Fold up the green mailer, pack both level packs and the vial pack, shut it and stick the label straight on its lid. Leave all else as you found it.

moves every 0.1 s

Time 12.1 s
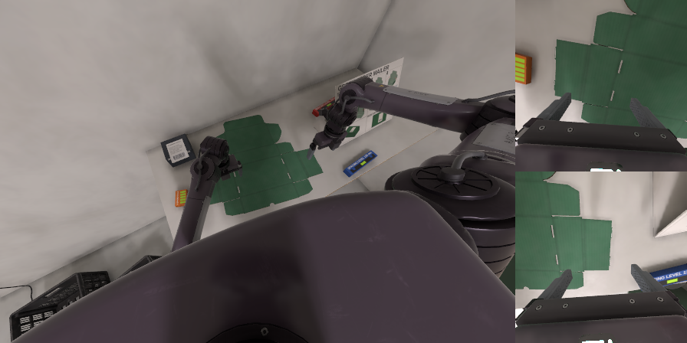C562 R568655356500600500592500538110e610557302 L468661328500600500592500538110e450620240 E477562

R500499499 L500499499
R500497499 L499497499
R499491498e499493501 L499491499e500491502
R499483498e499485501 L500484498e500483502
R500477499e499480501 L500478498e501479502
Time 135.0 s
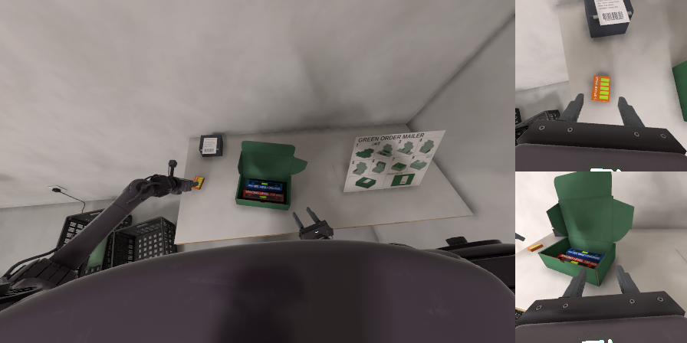C559 R545677310468531590594500533054e612598246 L418689353513585552597499477063e392603248 E495559

L507528525500499501500
L506529518
L503526509
L501521502
R500499498 L500515499
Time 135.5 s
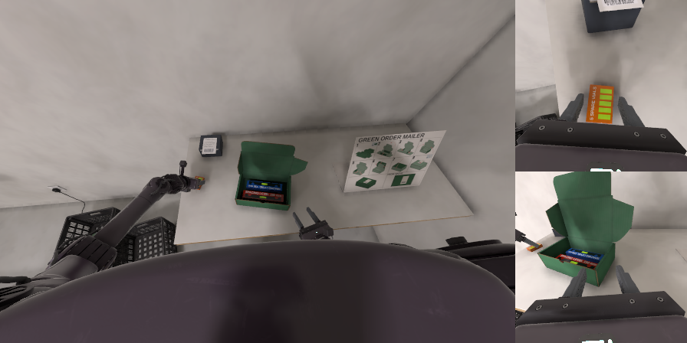C559 R545678309468531590594500533054e612597245 L420704361512585551597500478063e403608259 E495559

L499508499
hold
hold
hold
L500499498500500500493
hold
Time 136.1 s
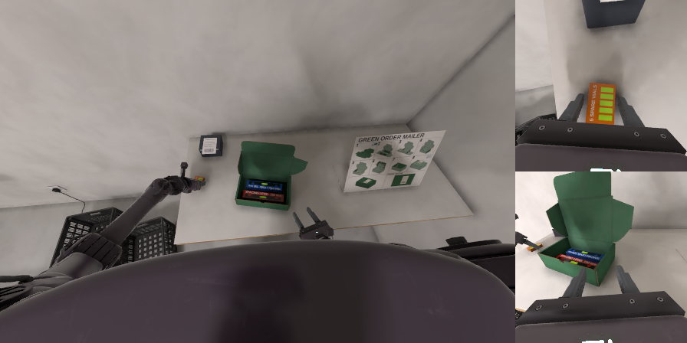C559 R545678310468531590594500533054e612597245 L420707361512585552597500478063e404609260 E495559

L500499499
hold
L501499500500500500493
hold
L500499499500500500493
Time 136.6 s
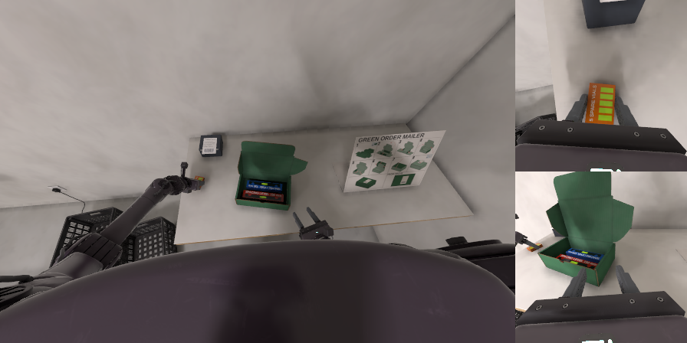C559 R545677310468531590594500533054e612597245 L420707361512585551597500478049e405609260 E495559

hold
L500499498500500500493
hold
L500494499501500500493
L500486499
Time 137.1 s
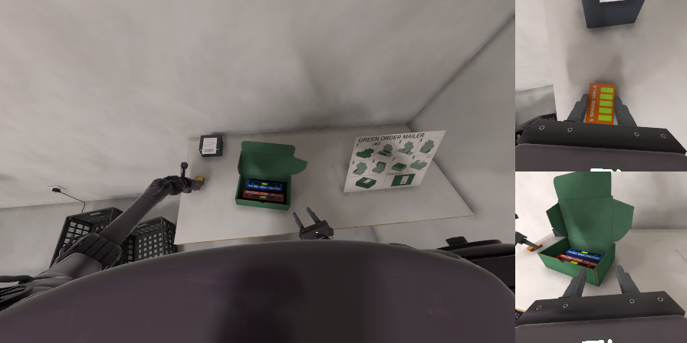C559 R545677310468531590594500533054e612597245 L420706361512585552597500478046e404609259 E495559

L499471499e484491494
L499453500
L509451497
L525462492501499500500
L539476486502498500500
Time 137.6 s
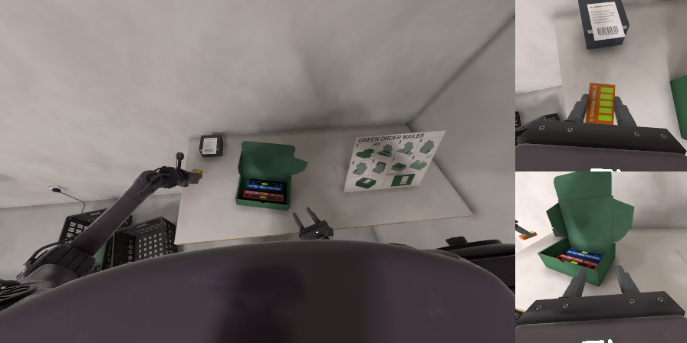C559 R546678310468531590594500533054e612598245 L425686360511584553598501478046e395604253 E495559

L548487478502497500500
L552492473502497501500
L552493471
L552492472501498500500
L553493475e511509498
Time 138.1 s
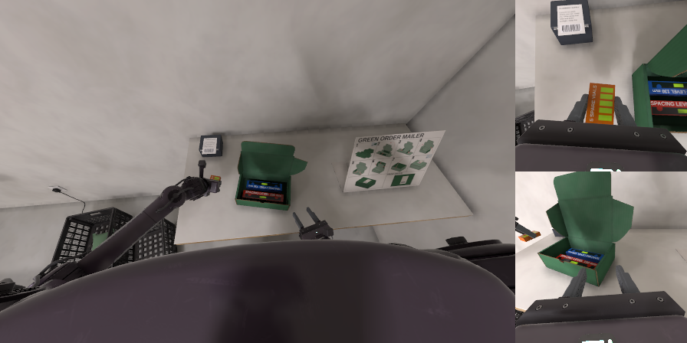C559 R545678310468531590594500533054e611598246 L452680346508583555599502483046e398609245 E495559

L555494479500499499500e516510506
L556496486499499499500e522513512
L558499492499499500500
L559501499499499500500
L558503506
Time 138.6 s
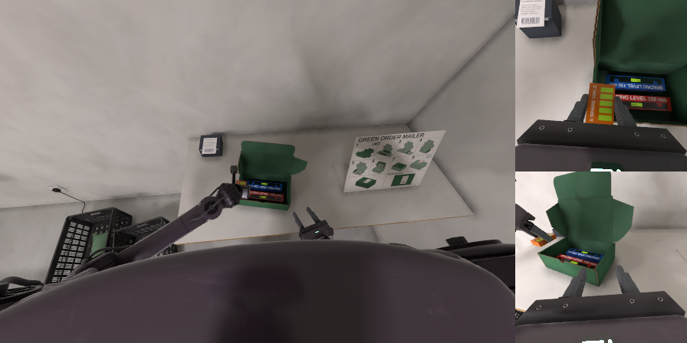C559 R545677310468531590594500533054e612597246 L483679339507584554599501485046e412615252 E495559

L557505512499499499500
L549506513
L538505512499500500500
L524503508
L509501502
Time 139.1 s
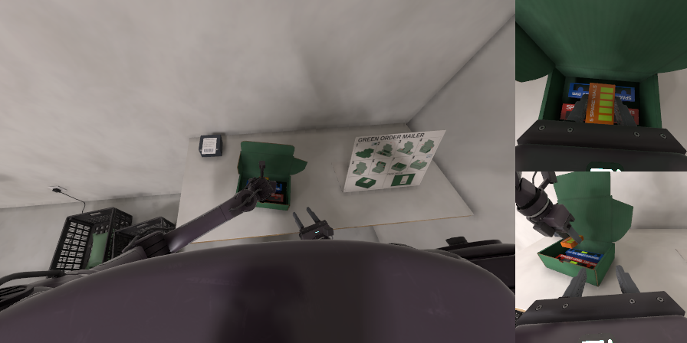C559 R545678310468531590594500533054e611597245 L507682345507585553599501486046e432618263 E495559

L500499499500500499500
hold
L499499499
hold
hold
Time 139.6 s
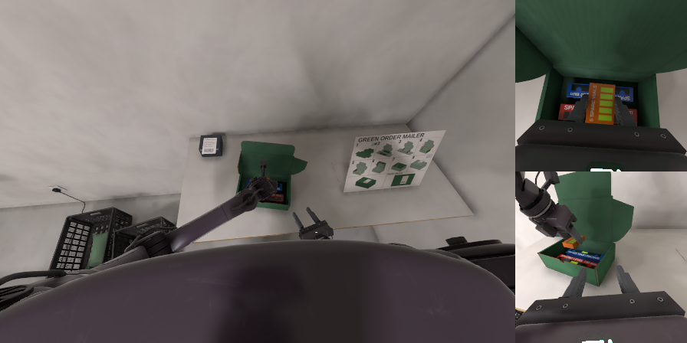C559 R545678310468531590594500533054e611598246 L508682346507585553599500486046e433618263 E495559

hold
hold
hold
L499507501
L500516502
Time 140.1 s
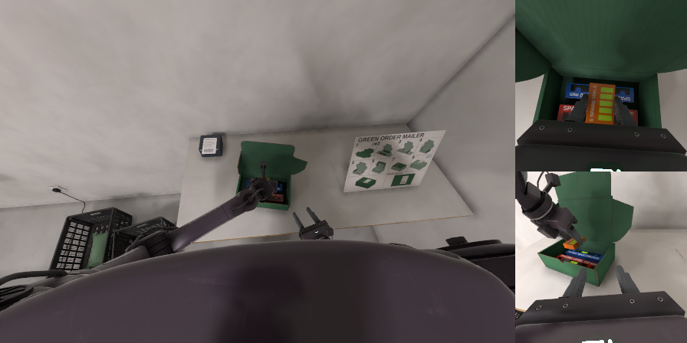C559 R545677310468531590594500533054e611597246 L508685346507585553599500486046e433618263 E495559

L501523502
L501526502e512498506
L500524501e511498506
L499519499
L499514498
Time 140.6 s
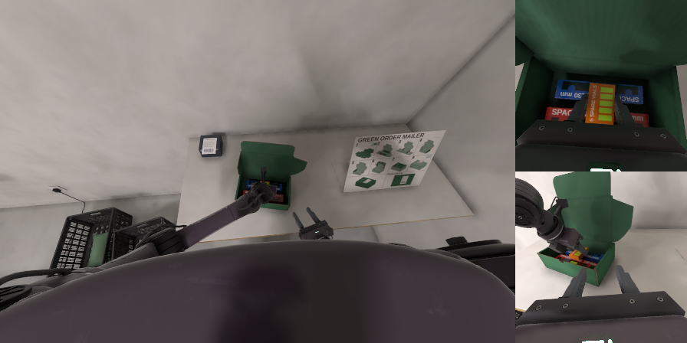C559 R545678310468531590594500533054e611598245 L508697347507585553599500486046e438617265 E495559

L499509498
L500504499
hold
hold
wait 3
L498500498
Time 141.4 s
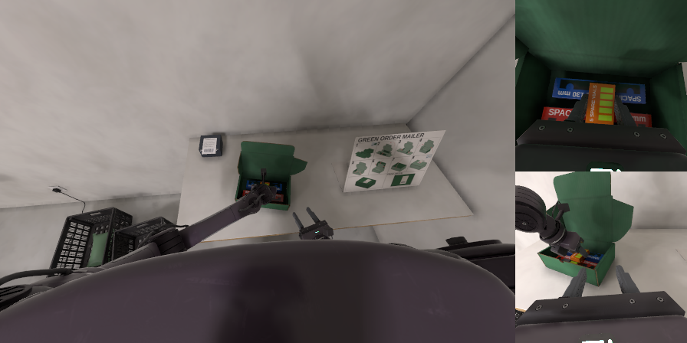C559 R545678310468531590594500533054e611598246 L508699347507585553599500486046e440617265 E495559

hold
hold
hold
R499499499500500500493 L499499499500499500516
hold
hold
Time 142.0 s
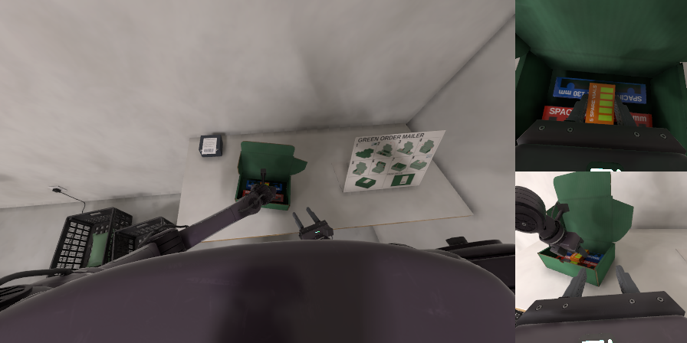C559 R545678310468531590594500533054e611598246 L508699347507585553599500487046e440618265 E495559

hold
R499500499500500500493
hold
R499499499500500500493
hold
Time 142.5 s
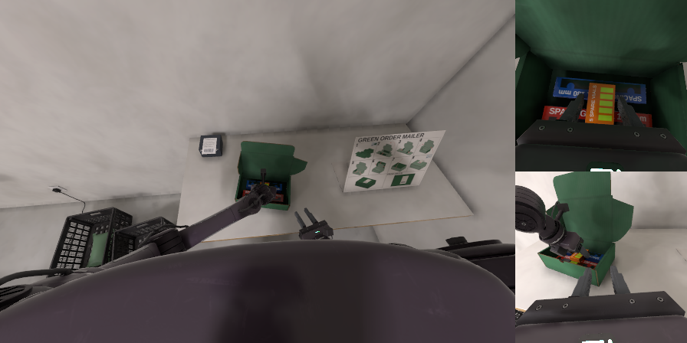C559 R545678310468531590594500533033e611598246 L508699347507585553599500487062e440618265 E495559

R500499499501500499493
hold
R499500499500500500493
hold
R499499499500500500493
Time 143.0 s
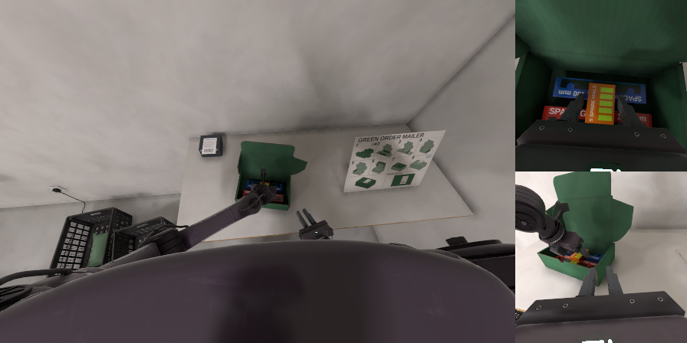C559 R545678310468531590594500533019e611598245 L508699347507585553599500487062e440618265 E495559

hold
R499499499500500500495
hold
R499499499500500500497
L499500499
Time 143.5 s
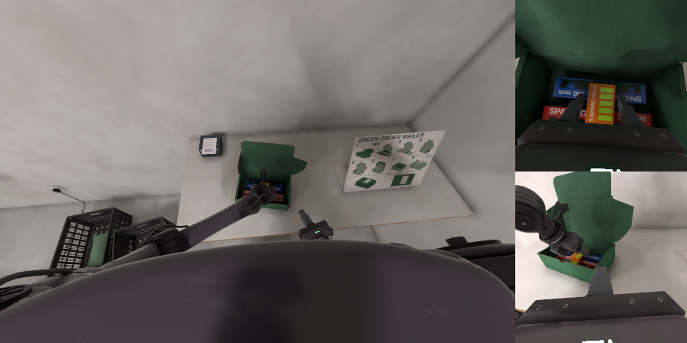C559 R545678310468531590594500533000e611598245 L508699347507585553599500487062e440618265 E495559

R502498503499500499500 L498495496
R507496511498499499500 L498485491
R513493522496498498500 L498472488
R518490533493496497500 L497458488
R523488539491495496500 L485459494499500500500
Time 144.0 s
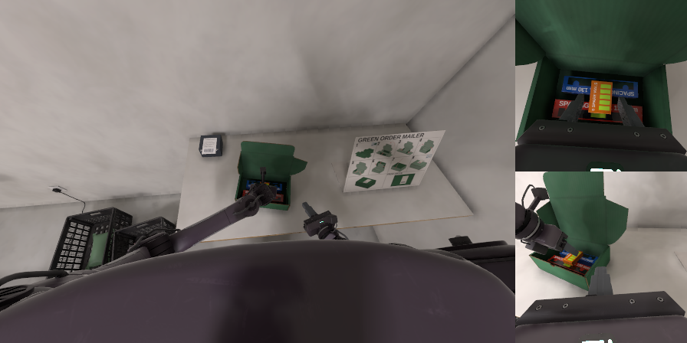C559 R551675319466538586593500536000e617589250 L507687343507585553599500487062e433618262 E495559

R524487541491495496500 L464477501498500500500
R524487541491495496500 L449493506497500500500e473500484
R524487540491496496500 L444499507496500500500
R521488535492496496500 L449500507497500501500
R517491527493497497500 L459501505498500501500
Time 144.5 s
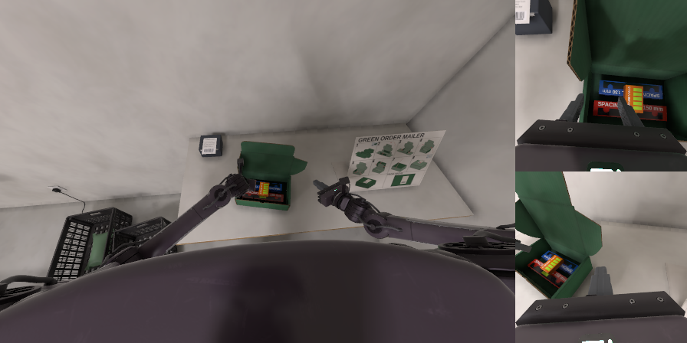C559 R564669341463554576590500544000e625572256 L483682345506588548599500487062e420618253 E495559

R512494517496498498500 L474500503
R505497506 L489500500499500500500
R501499500 L498499499
hold
hold
